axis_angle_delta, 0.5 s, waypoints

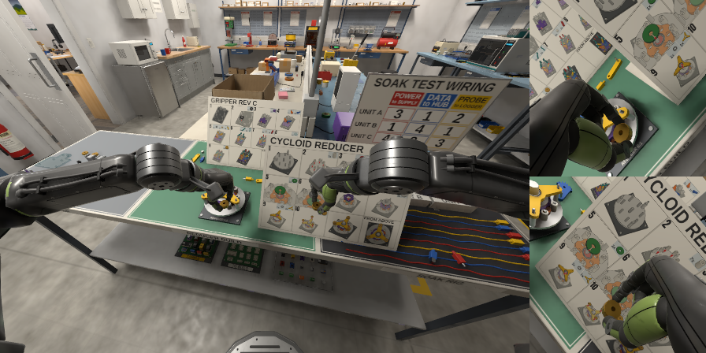R 396 -133 1049, -2 6 -100, 98 21 -1, 10, tips 15 30 124, 15 65 126, 7 45 63, -10 43 56, -22 42 51. L 429 117 1014, 1 0 -100, -87 49 -1, 10, tips 15 -29 124, 16 -64 125, 7 -45 63, -10 -43 56, -22 -42 51. Base. Head 0 41. Camera 107 3 1397, 75 0 -66, 0 -100 0

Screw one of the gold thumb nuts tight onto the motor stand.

right position: 0.0 -0.1 0.0; rotation: 1.00 -0.01 -0.03 0.1; gripper: 0.0; thumb: 0.1 1.3 -0.4; index: 0.2 -1.3 -0.4; middle: 0.0 0.0 0.0; ring: 0.0 0.0 0.0; little: 0.0 0.0 0.0
left position: 0.0 -0.1 0.0; rotation: 0.98 -0.18 -0.04 0.1; gripper: 0.0; thumb: 0.2 -1.2 -0.3; index: 0.2 1.2 -0.4; middle: 0.0 0.0 0.0; ring: 0.0 0.0 0.0; little: 0.0 0.0 0.0
base: 2.3 8.2 -2.2
head: 0.1 -0.1
